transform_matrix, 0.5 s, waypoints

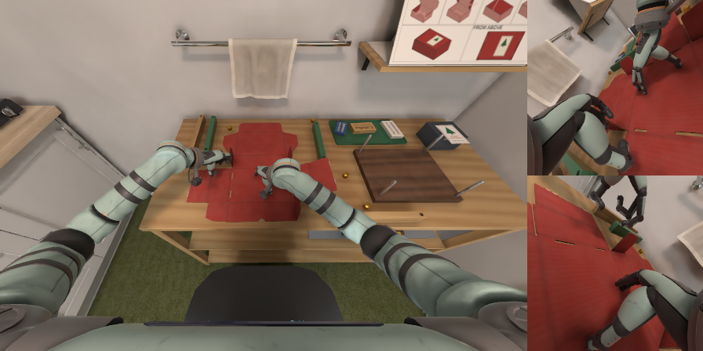R 476 1 13, 3 1 -100, 85 53 3, 81, tips 13 -11 102, 18 89 104, 3 90 105. L 503 152 72, 13 -12 -98, -71 68 -18, 27, tips 13 -12 90, 13 -66 92, 5 -37 62. Base. Head 0 50. Camera 108 1 584, 58 0 -82, 0 -100 0
right matrix: -0.528 0.849 0.029 0.476 0.849 0.528 0.013 0.001 -0.004 0.031 -0.999 0.013; gripper: 0.081; thumb: 0.013 -0.011 0.102; index: 0.018 0.089 0.104; middle: 0.003 0.090 0.105
left matrix: -0.689 -0.712 0.134 0.503 -0.725 0.679 -0.119 0.152 -0.006 -0.178 -0.984 0.072; gripper: 0.027; thumb: 0.013 -0.012 0.090; index: 0.013 -0.066 0.092; middle: 0.005 -0.037 0.062
base: 0.000 0.000 0.000
head: 0.001 0.872

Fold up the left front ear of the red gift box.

right matrix: -0.525 0.851 0.016 0.476 0.851 0.525 0.009 0.000 -0.001 0.019 -1.000 0.002; gripper: 0.073; thumb: 0.016 -0.006 0.103; index: 0.018 0.089 0.105; middle: 0.003 0.079 0.107
left matrix: -0.693 -0.714 0.102 0.406 -0.721 0.685 -0.100 0.194 0.002 -0.143 -0.990 0.035; index: 0.013 -0.066 0.091
